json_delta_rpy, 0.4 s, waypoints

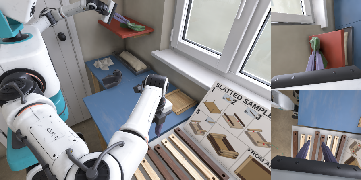R 388 -371 914, 0 -1 -100, 100 1 0, 50. L 674 334 1146, 85 0 -53, -53 -1 -85, 4. Base. Camera 147 -648 1452, 40 66 -63, 85 -52 -1

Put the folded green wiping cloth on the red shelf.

{"right": {"position": {"x": 0.1, "y": 0.0, "z": -0.1}}, "left": {"position": {"x": -22.1, "y": 0.3, "z": -19.4}, "rotation": {"roll": 0.4, "pitch": -1.8, "yaw": -0.1}, "grip": 0.01}, "base": {"forward": 0.1, "left": 0.0, "turn_left": 0.0}}
